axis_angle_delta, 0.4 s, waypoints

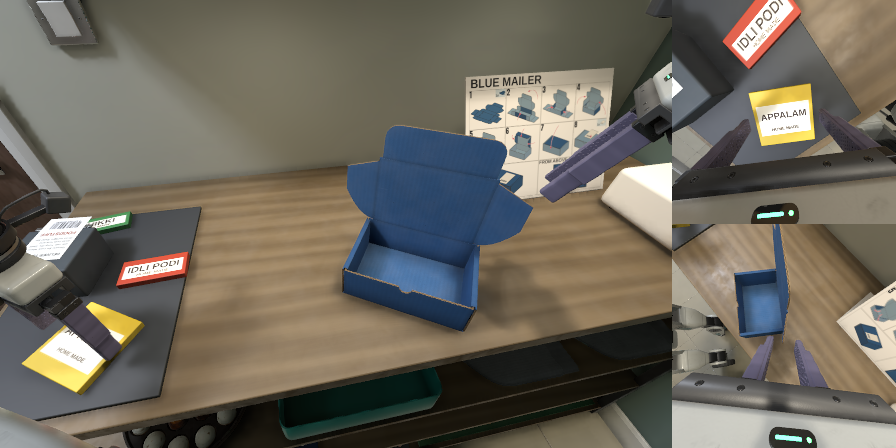R 593 -145 229, 7 41 -91, 96 -28 -5, 39. L 226 478 46, 0 0 -100, 0 -100 0, 128. Base. Head 20 42. Camera 149 29 474, 70 26 -67, 34 -94 0

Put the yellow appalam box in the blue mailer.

right position: 0.0 0.0 0.0
left position: 0.0 0.0 -2.3; rotation: 0.30 -0.36 -0.88 1.0
base: 0.0 0.0 0.0
